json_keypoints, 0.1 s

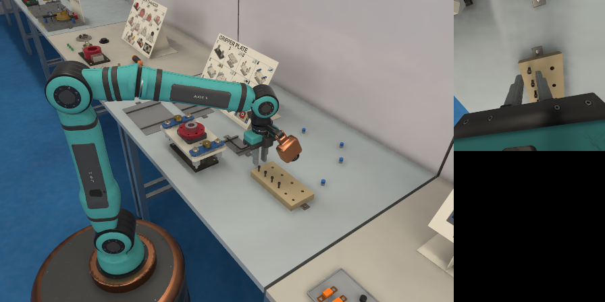R 576 -134 926, 0 0 -100, 98 21 0, 25. Base. Camera 111 -1021 1700, 29 75 -59, 93 -37 -1
{"arm": {"points": [576.2, -133.4, 1045.5, 554.4, -138.6, 925.5, 598.0, -129.1, 925.5]}, "base": [0.0, 0.0, 0.000]}

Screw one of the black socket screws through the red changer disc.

{"arm": {"points": [576.4, -132.3, 1039.4, 554.7, -137.7, 919.4, 598.4, -128.1, 919.4]}, "base": [0.0, -0.2, 0.000]}
